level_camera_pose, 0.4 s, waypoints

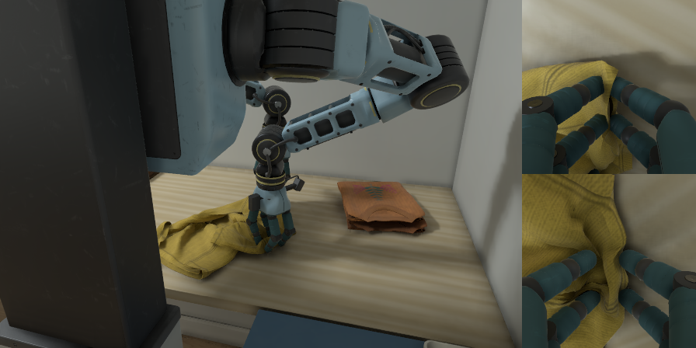R 11 449 715, -2 100 2, 62 3 -78, 17, tips 19 -17 131, 19 16 131, -19 16 131, -19 -15 132. L 20 402 901, -5 100 -1, 99 5 12, 0, tips 18 5 132, 19 -10 132, -19 -8 132, -19 7 132. Base. Camera 465, -1 38 93, 100 2 0
R503612429498600502562503422017t500500500i500500500m500500500r500500500 L505600475495600499599505512000t500500500i500500500m500500500r500500500 B500500500

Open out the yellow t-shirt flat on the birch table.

R502613429498600502562502422003t500506500i500492500m500491500r500509500 Lt500468477i500544464m500542463r500458462
